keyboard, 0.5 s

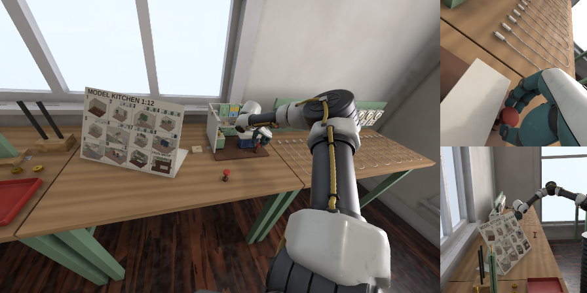R 258 437 625, 1 100 3, 97 -1 26, 22, tips 15 28 124, 24 65 125, 6 65 125, -10 43 56, -22 42 51. Base. Head -45 30. Camera 503, 8 61 79, 99 -13 0

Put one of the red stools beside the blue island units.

> k1 z5 thumb 0 -16 4 index 0 7 1 middle 0 11 3
